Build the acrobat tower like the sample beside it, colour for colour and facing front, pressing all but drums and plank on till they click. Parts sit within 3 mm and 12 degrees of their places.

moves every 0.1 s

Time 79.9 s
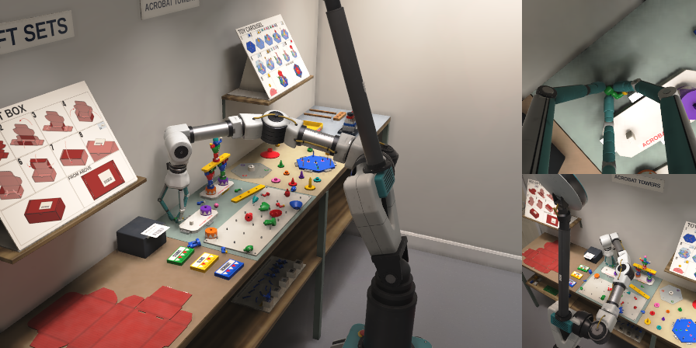C524 R425750717490599514599511496012t500488700i511506700m490506700e514674746

Rt500501499i498499499m502499499
Rt500505498i493496497m507496497
Rt500507497i491495496m509495496
Rm508495497
hold
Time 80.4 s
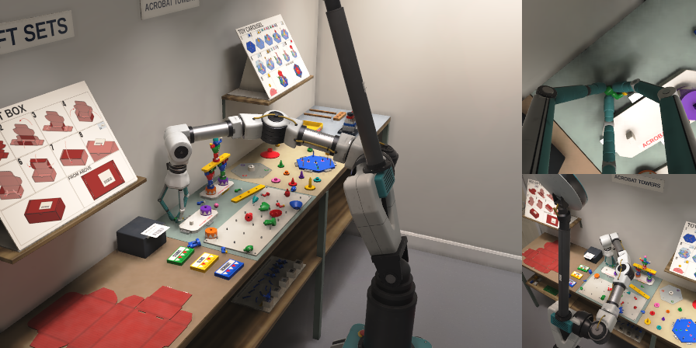C524 R425750717490599514599511496010t500489699i510506699m490506699e514674746

hold
R501495499
R502491499
R508486497
R516482494
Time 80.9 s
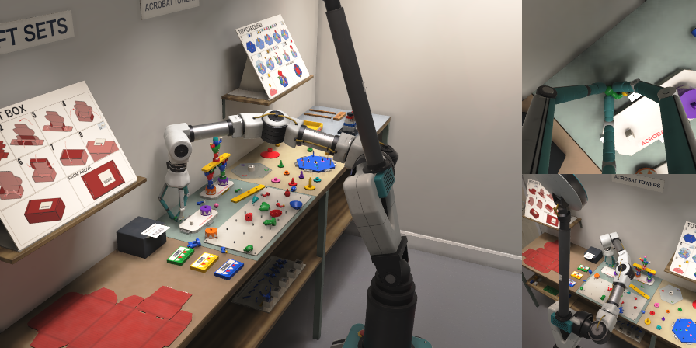C524 R426748717490599514599511496010t500489699i510506699m490506699e514673746

R529476489500502500500
R541473484500504500500e515474519
R553471477500508500500
R562473471499511500500
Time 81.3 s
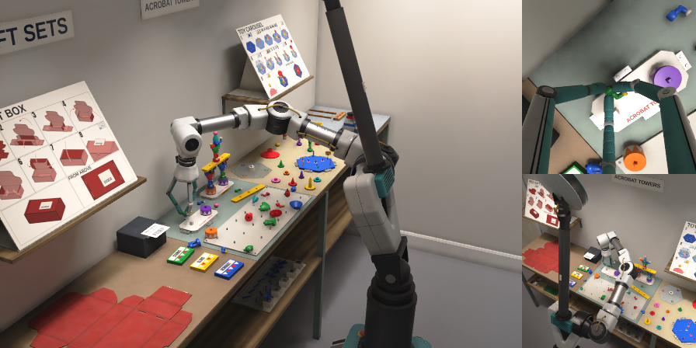C524 R436741713489598514599512492010t500489699i510506699m490506699e518666752

R567479466499514500500
R568486462499517499500
R568494459499520499500
R567500457499523499500
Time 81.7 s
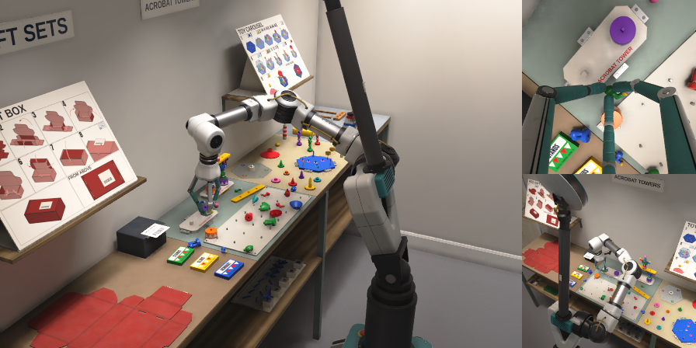C524 R456736702491599515596512476010t500489699i510506699m490506699e524658756

R567505456499525500500e505486495
R565509456499525500500e502486489
R562513457499524500500
R556517461499522500500
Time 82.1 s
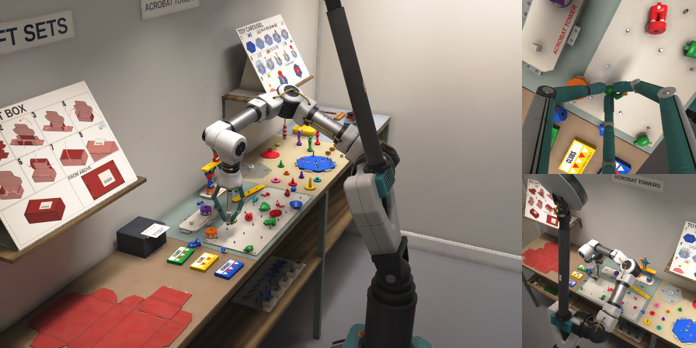C524 R476738689494599515587513453010t500489699i510506699m490506699e525653753

R543520470499517500500
R531521479499512500500
R518521487
R509520493t500504499i494497498m506496498
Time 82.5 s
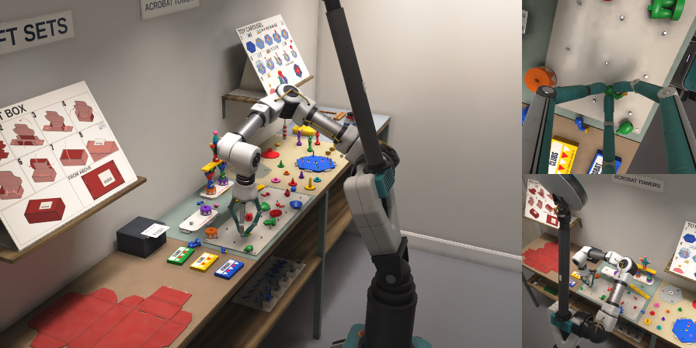C524 R487745681496599515579513440010t500489699i510506699m490506699e524652750

R504514497t500501499i498499499m502499499
R502508498500501500500t500499500i501500500m499500500
Rt500499500i501501500m499501500
hold
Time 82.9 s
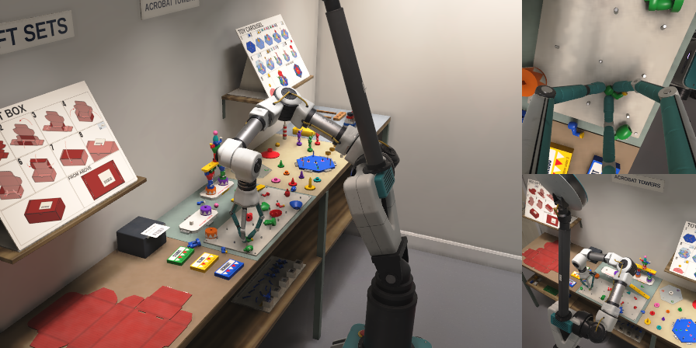C524 R488749681496599515578512439013t500487699i511507699m489506699e523654749

hold
hold
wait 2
R500500500
hold
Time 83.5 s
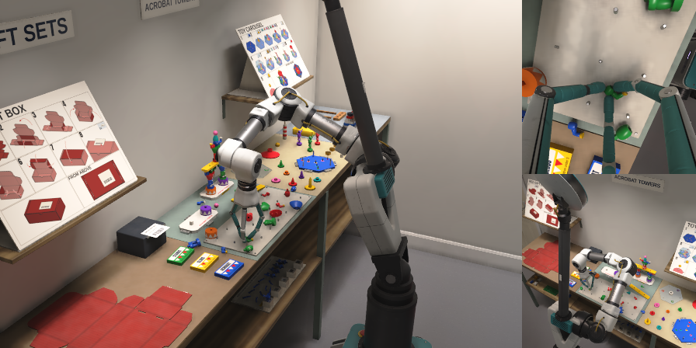C524 R488749681496599515578512439013t500487699i512507699m489506699e523654749

hold
hold
R500500499
hold
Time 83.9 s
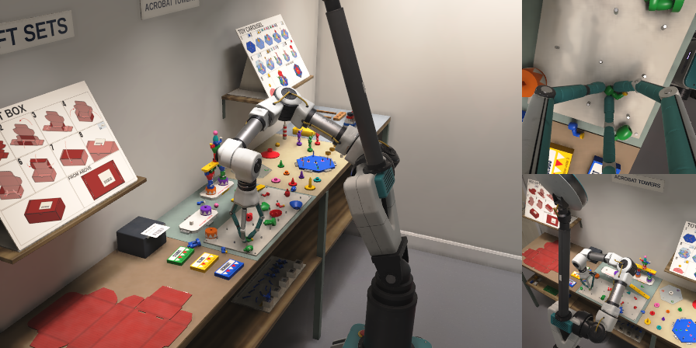C524 R488749681496599515578512439013t500487699i512507699m489507699e523654750

R500498499
R500493498
R501488497
R501483496
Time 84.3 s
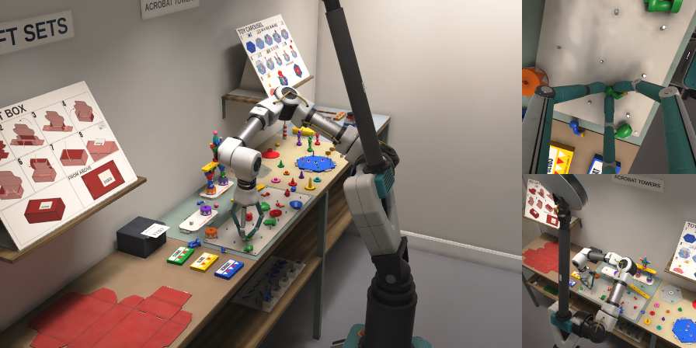C524 R488747681496599515578512439014t500487699i512507699m489507699e523653749

R500481496t500495500i504502500m495502500
R498480497500499500500t500489500i510505500m490505500
R492479499499498499500t500485500i513507500m487508500
R483479503497497499500
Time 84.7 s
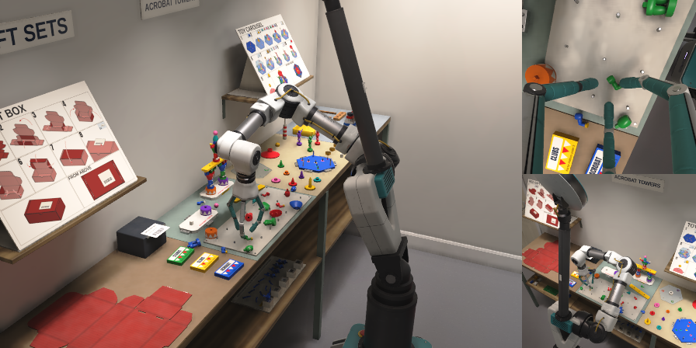C524 R487741680497599515579512440040t500473699i523513699m477513699e524651749

R471480507496495498500
R460483512494493498500
R452487515493491497500m499500500
R447492517492491498500
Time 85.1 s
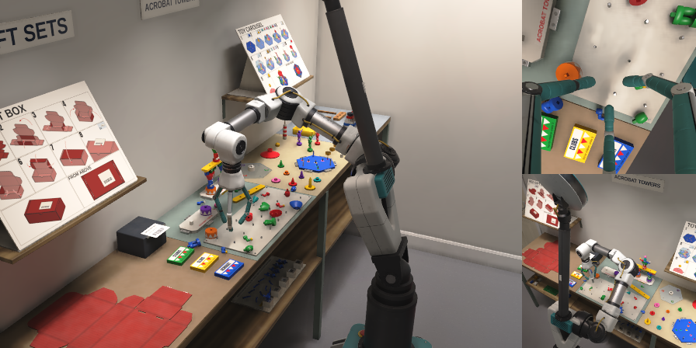C524 R475736683498600508583506445046t500471699i525515699m474515699e524654752

R449498517493491498500t500499500
R455504515494492499500
R464509512495493499500
R476513508
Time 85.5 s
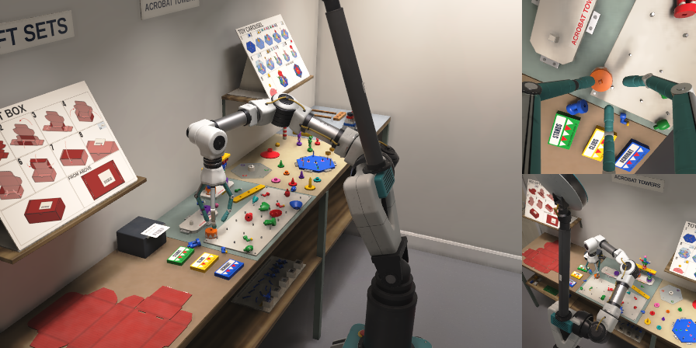C524 R461737688500600501588500452047t500470699i525515699m474515699e521661753

R486513504
hold
hold
hold
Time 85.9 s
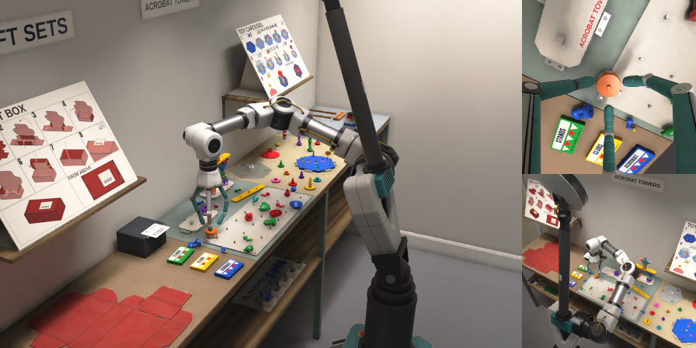C524 R459740689500600500588500453047t500470699i525515699m474515699e520664753

hold
hold
R501507499500502500500
R501514499500504500500e499506501
R501520499500505500500
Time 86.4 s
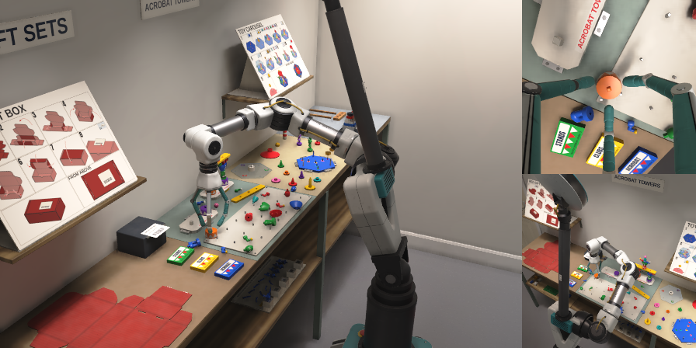C524 R459743689500600500587500451047t500470699i525515699m474515699e519665754

R501521499
R501515498
hold
hold
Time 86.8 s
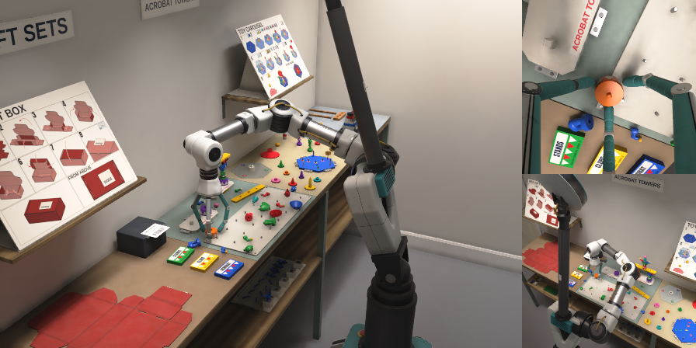C524 R459748689500600500586500449047t500470699i525515699m474515699e519666754

Rt500501500i498499500m502499500
Rt500504500i496498500m504498500
hold
Rt500503500i497498500m504498500
Rt500503500i496498500m504498500
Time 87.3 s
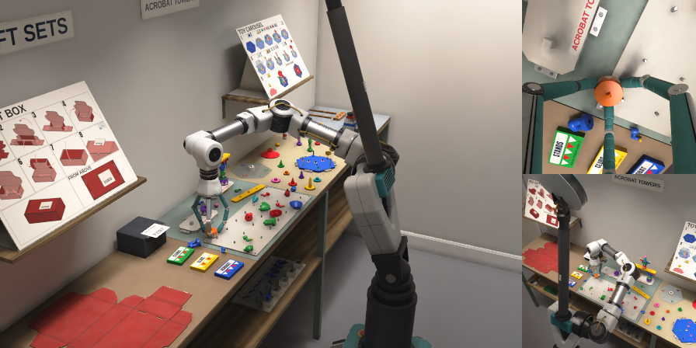C524 R459748688500600500586500449038t500474699i522513699m478513700e519666754

Rt500499500i500500501m501500500
Rt500503499i495497498m505497498
Rt500508498i489494496m511494496
Rt500511498i486492496m514492496
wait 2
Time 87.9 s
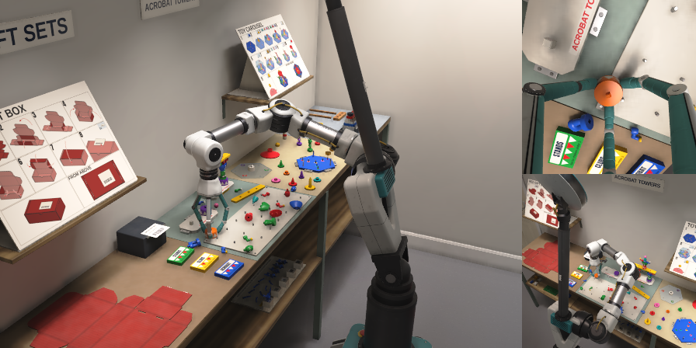C524 R459748689500600500586500449036t500475699i521512699m479512699e519666754

hold
R501495499
R500491499
R498484501500498500500
R496480503500495500500
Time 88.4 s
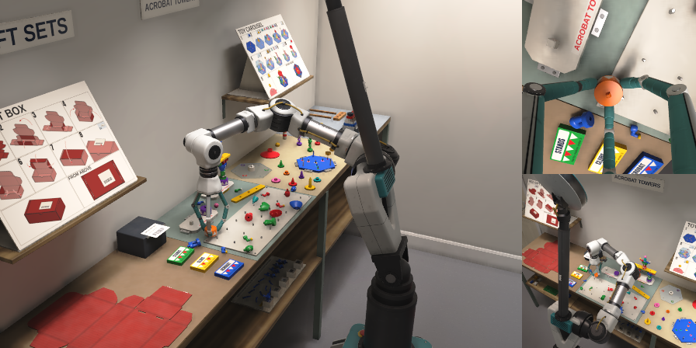C524 R458745689500600500586500449036t500475699i521512699m479512699e519666754

R491478508500489500500
R487479512500484500500
R482482516500479501500
R480486518500475500500
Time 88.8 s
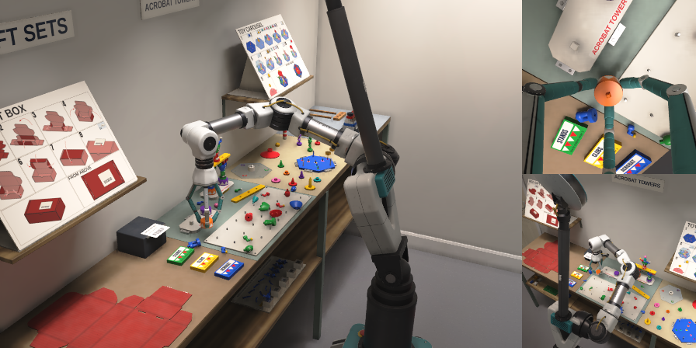C524 R454739693500600500593500464036t500475699i521512699m479512699e520664754

R478489520500473500500
R478492520500472500500
R478494520500473501500
R478496520500473501500
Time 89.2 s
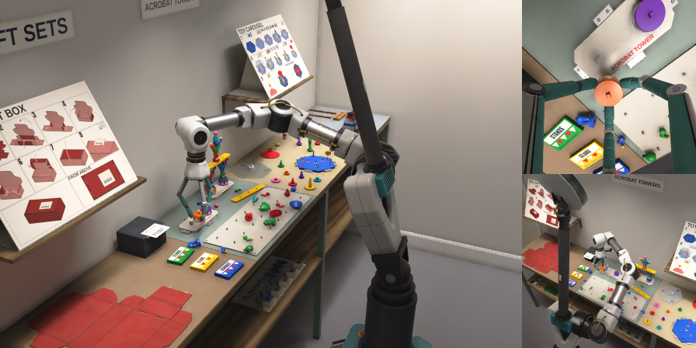C524 R447737699500600499600500492036t500475699i521512699m479512699e519666753

R479500519500475501500
R481504517501477501500
R485510513501482500500
R490513510501487500500
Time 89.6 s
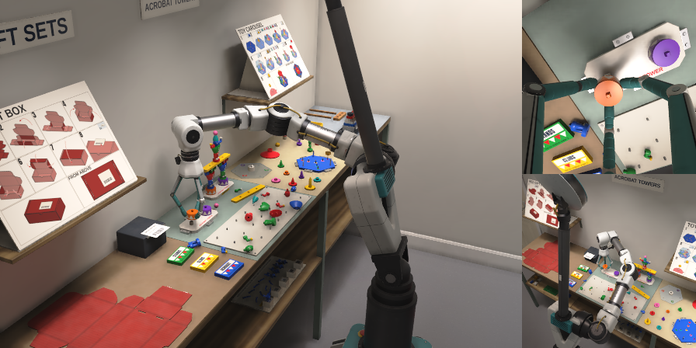C524 R442739704500600500599500516036t500475699i521512699m479512699e518669753

R494511506500492500500
hold
hold
R501500499
hold
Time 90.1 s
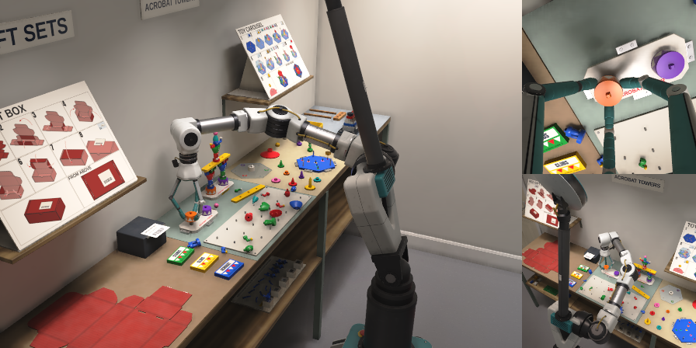C524 R441741706500600500598500521036t500475699i521512699m479512699e517671753

hold
Rt500510497i487494496m513492496
hold
R501501499
R501504499501500500500
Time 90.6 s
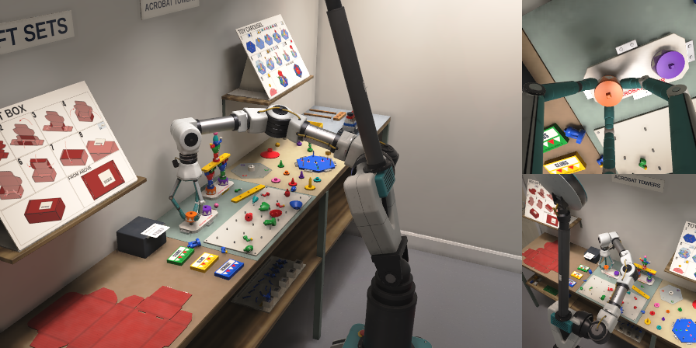C524 R441741706500600500598500521036t500475698i520513699m479513699e517671753

R501508499
R501510498
R501510498
R501509498
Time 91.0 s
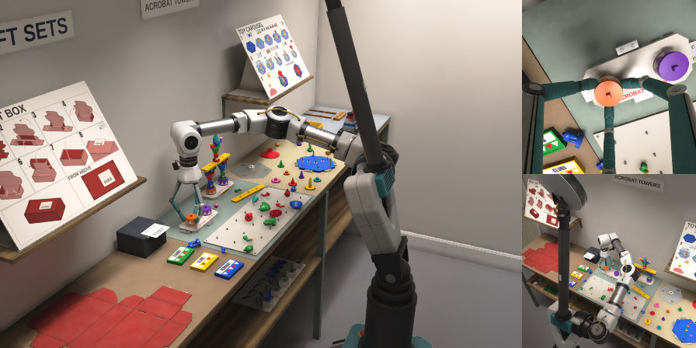C524 R441744706500600500598500521036t500475698i520513699m479513699e517672753

R501507499
hold
hold
hold
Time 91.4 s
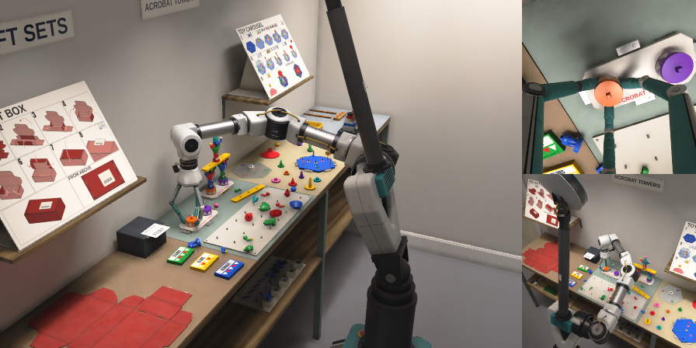C524 R441746706500600500598500521036t500475698i520513699m479512699e517673753

R501499499
hold
Rt500509498i488492496
hold
Rt500507498i491494497m510494497
Rt500502499i497498499m503498499
R501498499t500499500i500501500m499500500
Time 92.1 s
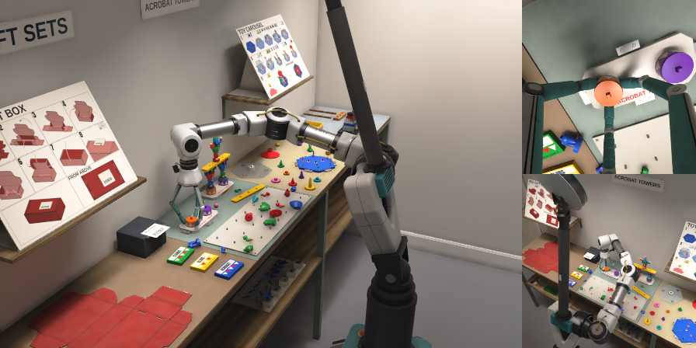C524 R441746706500600500598500521037t500475698i521512699m479513699e517673753

R501494499t500499500i501501500m499501500
R501489499
R501484499
R501481499t500501501i498498500m502499500
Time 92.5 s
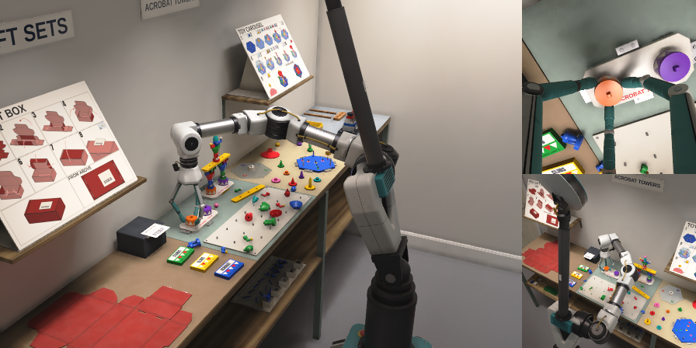C524 R441744706500600500598500521040t500473699i522513699m477514699e517672753

R502477501t500506501i496497500m507496500
R504475504501503500500t500510500m508495500
R509473513501508501500t500502499i495497499m504497499
R515473523501513501500t500505497i489493496m508493496
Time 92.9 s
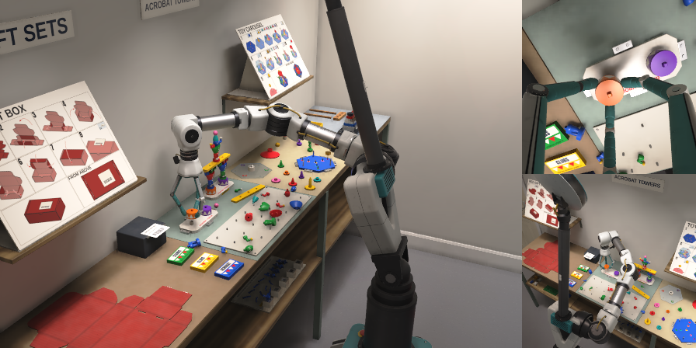C524 R442737707500600501598500518037t500475700i522513700m479514701e518669753

R520476533502518502500t500509496i484491494m513490494e521482530
R524480539502522502500i486493495m513492495
R526485542502524502500m513493496
R527489543502525502500i488493496m514493496
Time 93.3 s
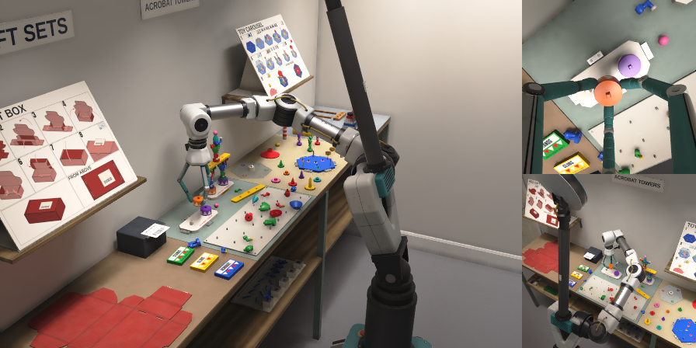C524 R448731718498600503600502498036t500475699i520512699m479512699e525663764

R527493544502525502500i488492496
R527496545502526503500
R527498545502526503500
R527499544502526503500
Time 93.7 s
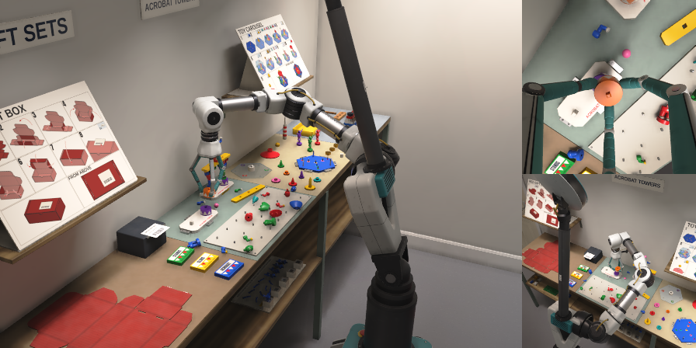C524 R456730732496600505596506471036t500475699i520512699m479512699e535661775

R527500544502525503500
R527500544502525503500
R527502545501525504500e535497530
R527503545501525504500e536499529
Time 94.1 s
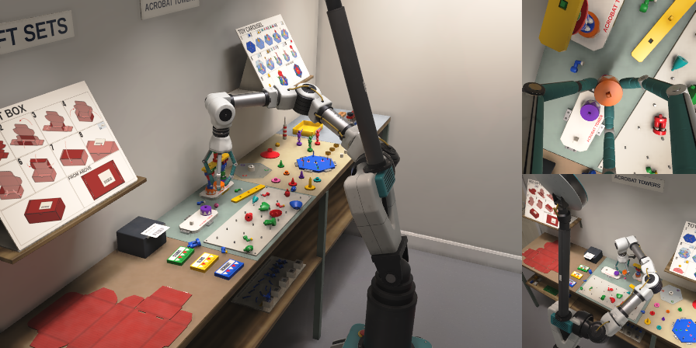C524 R464730746494599508584510447036t500475699i520512699m479512699e545660785

R527505545501525504500
R526506545501525504500
R526510545501525504500
R525514545501525504500
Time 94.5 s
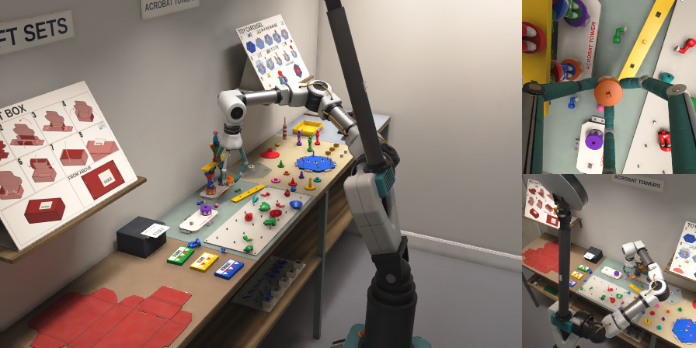C524 R471732761491599511567514427036t500475699i520512699m479512699e557660794

R522519542501523504500
R519523537501520504500
R513525528500514503500
R508523518500509502500
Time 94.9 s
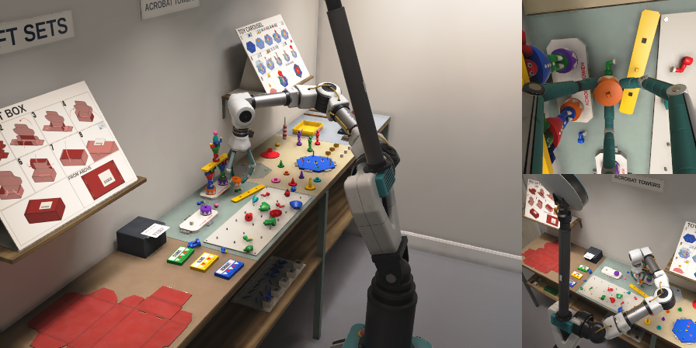C524 R477739773490599513549517414036t500475699i520512699m479512699e566664800

R503516510
hold
hold
hold
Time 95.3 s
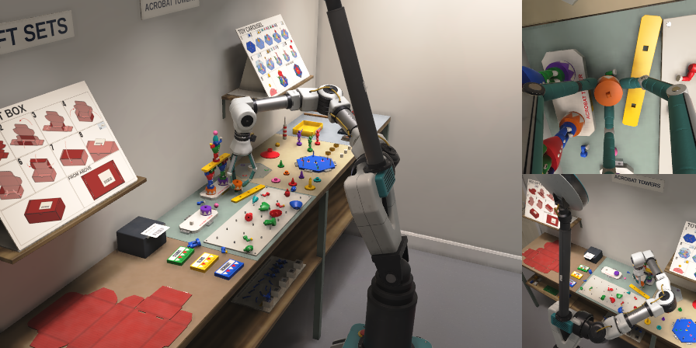C524 R478743776490599514545517412036t500475699i520512699m479512699e567666802

R501499499
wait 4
R501498498
hold
hold
R502491498
R504483498500498501500e505494500
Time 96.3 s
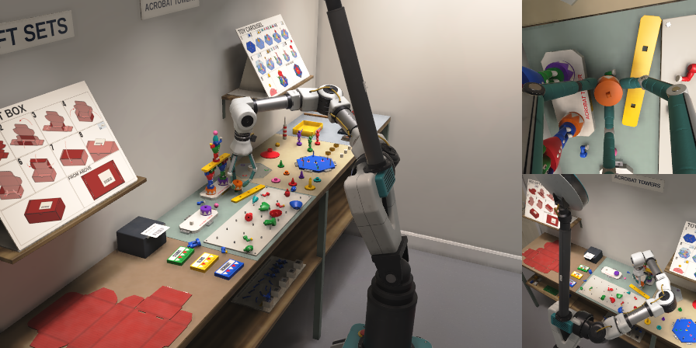C524 R478743776490599514545517412036t500475699i520512699m479512699e567666802

R508470496501495501500
R512460495501491502500
R517449494502487502500
R521441495503483502500
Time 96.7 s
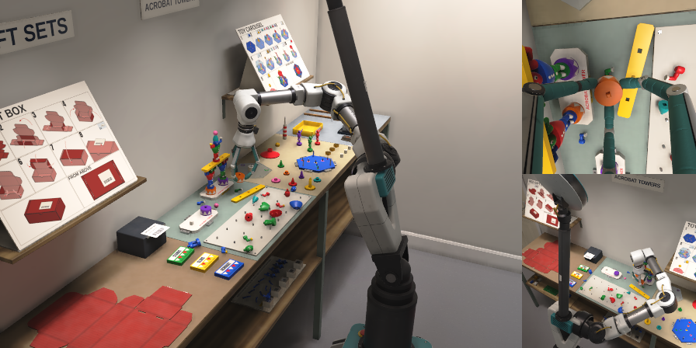C524 R481733775487598514551518416036t500475699i520512699m479512699e571662802

R525434495504480503500
R527431495505478503500e530483502
R528431494505477503500e530483501
R528431495505477503500e530485501
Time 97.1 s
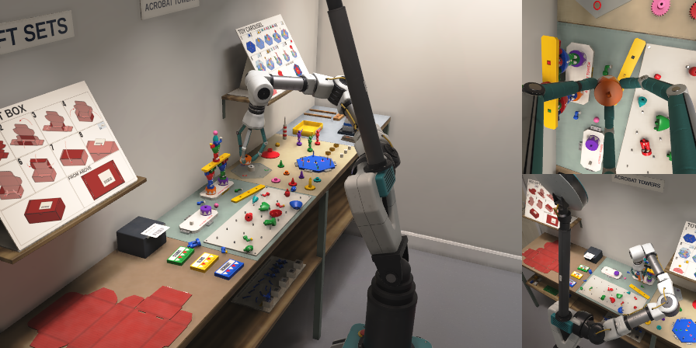C524 R488713774481597515567524430036t500475699i520512699m479512699e580657803

R528433495506477503500e528486500
R528436495506477503500
R525444496507478503500
R520453496506481503500
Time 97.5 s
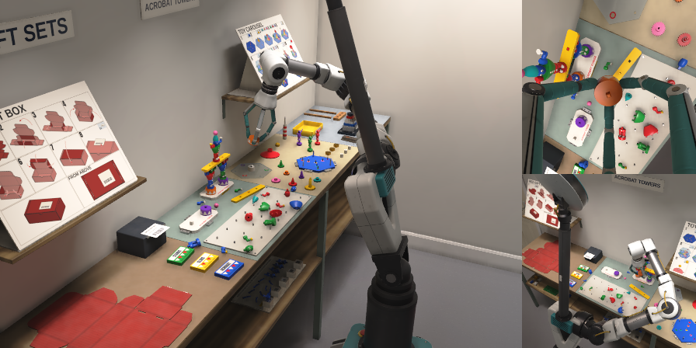C524 R496694772474595515581530450036t500475699i520512699m479512699e588652802

R514469498505485502500
R508483499504489501500
R504493500
hold
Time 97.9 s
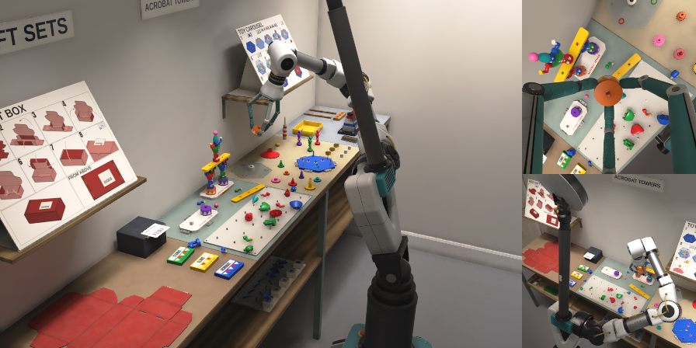C524 R499686772470594515587534463036t500475699i520512699m479512699e591652802

hold
hold
hold
R500498498499502500500
R499500497498504500500
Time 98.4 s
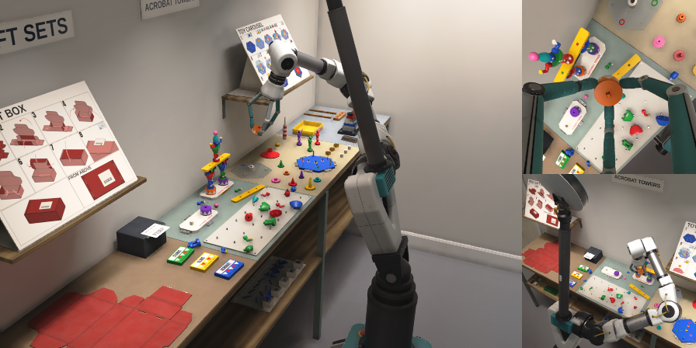C524 R499686773470594515587534463036t500475699i520512699m479512699e591652802

R495509497497509499500
R490521498496513498500
R483536499495517498500e486507501
R478548501495520497500e483510502
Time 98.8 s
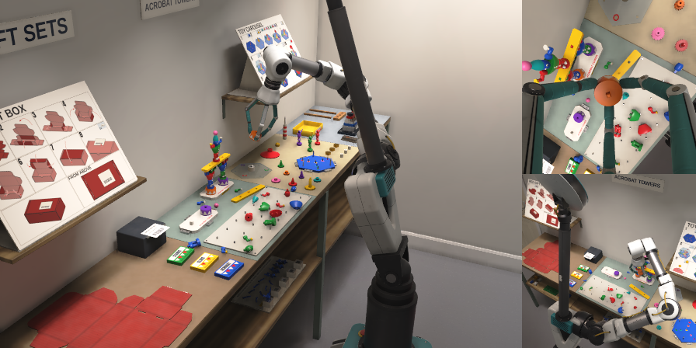C524 R496693772474595515581530451036t500475699i520512699m479512699e589652802

R475557501494522497500t500509498i487493496m514492495e479513502
R474562502494523497500e474515501
R473565502494523497500e474516501
R474566503495523497500e472519501
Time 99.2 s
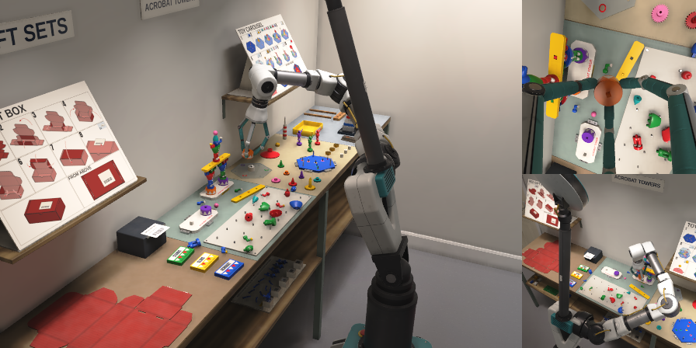C524 R488712773481597514568524431036t500475699i520512699m479512699e581655802

R474566503496523497500e471519500
R475565503496522497500
R478561503497519498500
R482554502498515498500
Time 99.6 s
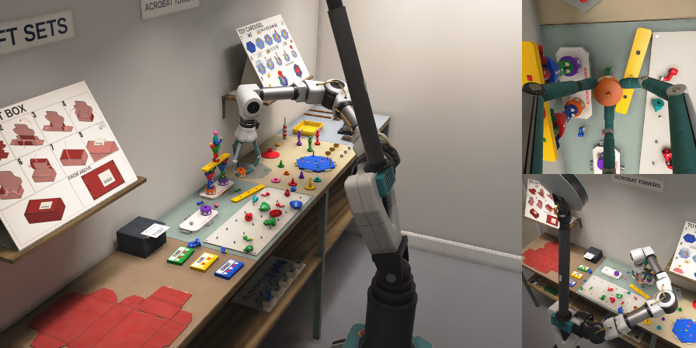C524 R481732775487598514552518416036t500475699i520512699m479512699e572661802

R487544502499511499500
R491532501499507500500
R495520501
hold
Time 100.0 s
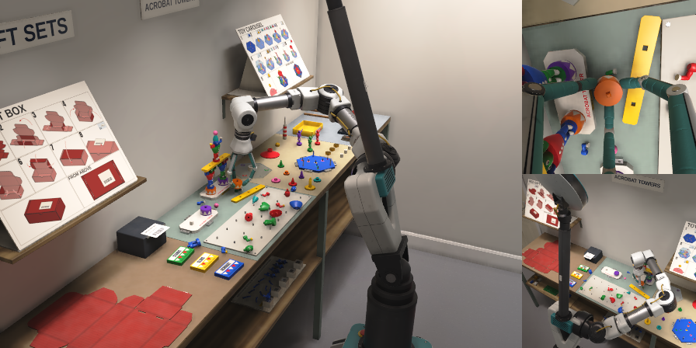C524 R478742776489598514545517412036t500475699i520512699m479512699e567665802

hold
hold
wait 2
R502491498501499500500
R504483497501498500500
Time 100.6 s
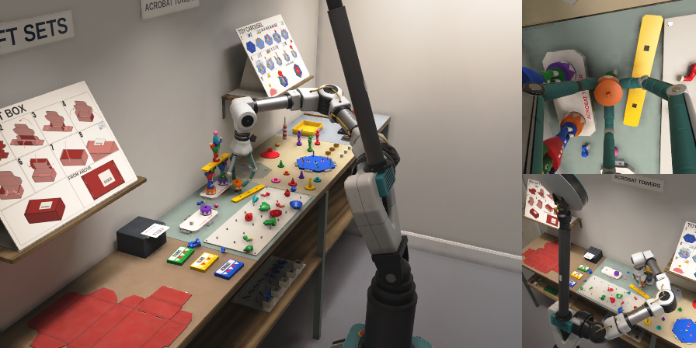C524 R478743776489598514545517412036t500475699i520512699m479512699e567666802

R508470496501495501500
R512460495501491501500
R517448495502487502500e523484503
R522440494503483503500e526482502
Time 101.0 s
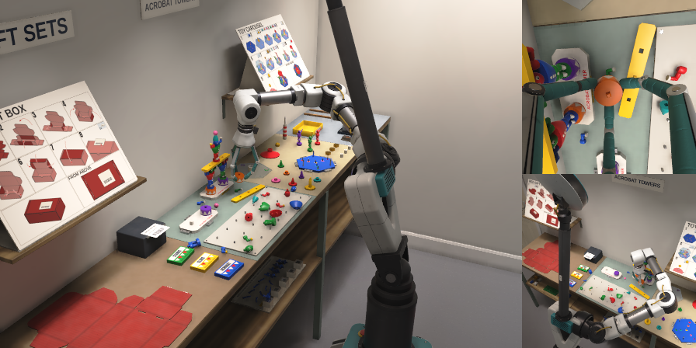C524 R480733775487598514551519416036t500475699i520512699m479512699e571663802

R525434494504480503500e529481502
R527432494504478503500e530483502
R527432494505477503500
R528431495505477503500
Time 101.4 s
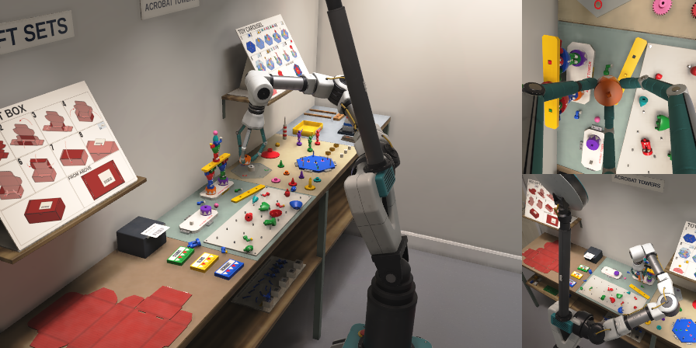C524 R487713774480597514567524430036t500475699i520512699m479512699e580656802

R528433495506477503500
R527436495506477503500
R525444496507478503500
R521453496506481503500
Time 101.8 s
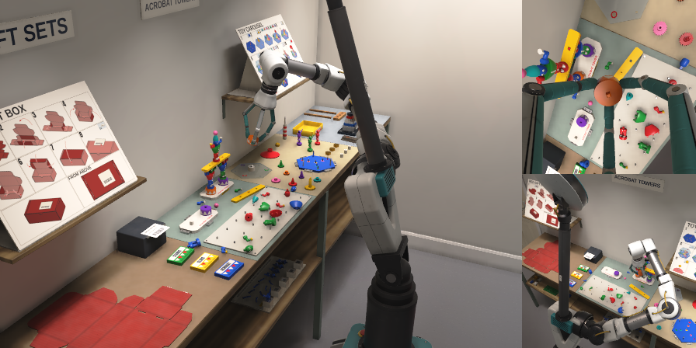C524 R495694772473595515581531450036t500475699i520512699m479512699e588653802

R514469498505485502500e514496500
R508483499504489501500
hold
hold
